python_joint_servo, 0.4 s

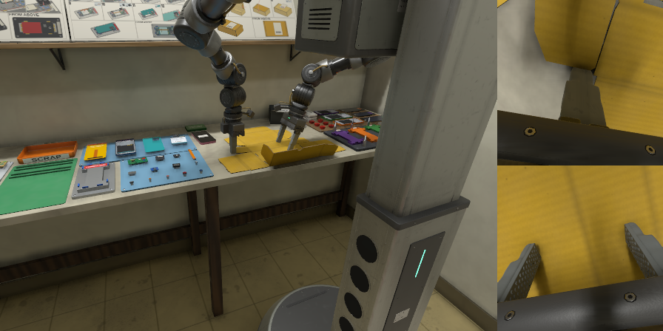R joints 57 13 -95 66 -49 -11 46, 500 -40 17, 1 34 -94, 100 -2 0, 89. L joints 71 14 -123 69 -50 -5 62, 515 182 18, 0 1 -100, -100 -4 0, 0. Torso joints 887. Base. Camera -470 547 463, 82 -36 -44, -40 -92 1
right.servo_j([0.988, 0.223, -1.650, 1.157, -0.861, -0.197, 0.799])
right.gripper.move(0.089)
left.servo_j([1.246, 0.236, -2.148, 1.211, -0.871, -0.089, 1.080])
left.gripper.move(0.000)
torso.move(0.887)
base.move(0.000, 0.000, 0.000)

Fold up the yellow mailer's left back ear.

right.servo_j([0.978, 0.213, -1.658, 1.133, -0.847, -0.190, 0.783])
right.gripper.move(0.090)
left.servo_j([1.235, 0.246, -2.149, 1.196, -0.852, -0.083, 1.057])
base.move(0.000, 0.000, -0.001)
